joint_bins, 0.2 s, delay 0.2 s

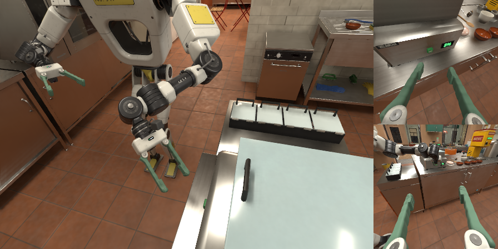R joints 32 48 -28 126 -39 -1 -136, 463 -98 1115, 36 89 -27, 93 -33 16, 124. L joints 63 33 -49 78 -10 -91 -84, 719 478 1009, 42 67 -61, 84 -53 0, 67. Torso joints 544. Camera 1024 645 1520, -71 -26 -65, -29 95 -6

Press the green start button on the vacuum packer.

128 128 128 128 128 128 128 255 127 129 130 133 127 126 128 255 128
